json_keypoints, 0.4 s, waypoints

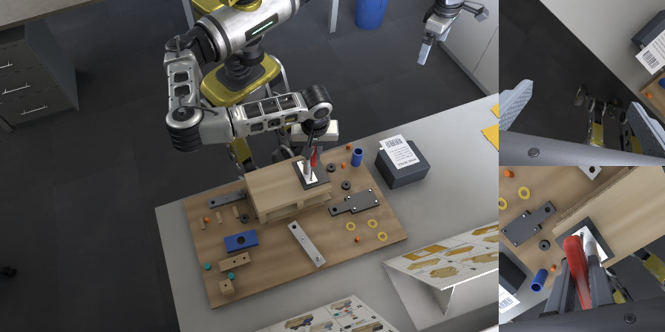R 440 -113 249, 0 0 -100, -67 -74 0, 16. L 431 363 310, 1 0 -100, 17 -99 0, 110. Base. Camera 833 -533 1109, -47 27 -84, 62 78 -10
{"right": {"points": [440.4, -113.0, 369.1, 452.5, -99.7, 249.1, 428.4, -126.1, 249.1]}, "left": {"points": [429.9, 363.6, 429.7, 442.0, 299.4, 309.8, 419.9, 427.5, 309.5]}, "base": [0.0, 0.0, 0.000]}

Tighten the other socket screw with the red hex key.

{"right": {"points": [440.8, -113.4, 387.6, 449.7, -100.9, 267.6, 431.3, -125.8, 267.7]}}
